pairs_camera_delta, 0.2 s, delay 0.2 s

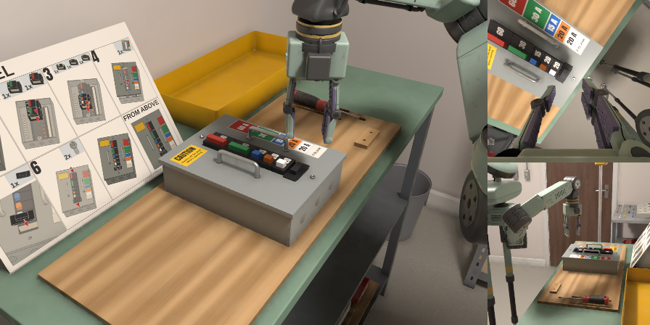R 104 -57 731, 0 83 56, 100 3 -4, 46. Base. Camera 548, 0 -83 -56

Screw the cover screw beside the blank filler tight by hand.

position x=-12 y=-23 z=-4 rotation rx=+0.1 ry=+0.1 rz=-0.1 grip=+15
